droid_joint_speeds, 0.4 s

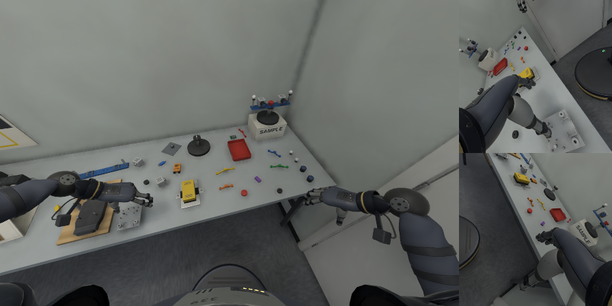R joints -22 38 26 127 72 -84 -41, 340 -330 142, 0 0 -100, 64 77 0, 96, tips 15 -12 123, 21 106 124, 4 106 125, -13 107 122, -28 104 102. L joints 54 87 -85 106 122 -45 -80, 369 368 112, 0 0 -100, -26 97 0, 96, tips 15 12 123, 23 -106 124, 6 -106 125, -10 -40 66, -22 -39 60. Torso joints 799. Base. Head 0 48. Camera 129 0 689, 67 0 -74, 0 -100 0

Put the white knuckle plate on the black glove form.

[0.00, 0.00, 0.00, 0.01, 0.00, 0.00, 0.00, 0.00, 0.000, 0.000, 0.000, 0.000, 0.000, 0.000, 0.000, 0.000, 0.000, 0.000, 0.000, 0.000, 0.000, 0.000, 0.000, -0.04, 0.05, 0.00, -0.07, 0.11, -0.03, -0.17, 0.00, 0.000, 0.000, 0.000, 0.000, 0.000, 0.000, 0.000, 0.000, 0.000, 0.000, 0.000, 0.000, 0.000, 0.000, 0.000, 0.000, 0.000, 0.000, 0.000, 0.00, 0.00]
